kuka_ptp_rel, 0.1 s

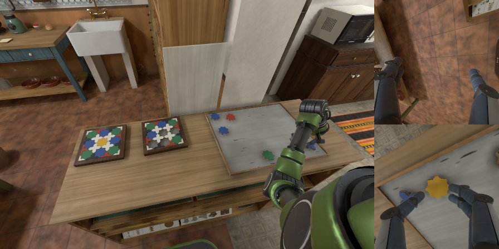R joints 45 33 88 -35 -99 -128, 446 -671 857, 0 2 -100, 33 94 2, 46, tips 0 -32 146, 12 31 147, -12 31 147. L joints 73 -20 119 0 -112 0, 166 491 651, 13 42 -90, -27 -85 -44, 126, tips 0 75 145, 12 -74 147, -12 -74 146. Torso joints 494. Base. Head -12 47. Camera 110 -18 1499, 67 -14 -73, -21 -98 0

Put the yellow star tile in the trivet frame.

R: PTP_REL {A1 -0.04, A2 -0.22, A3 -0.43, A4 0.03, A5 0.51, A6 0.41}
R: GRIP(46.4)
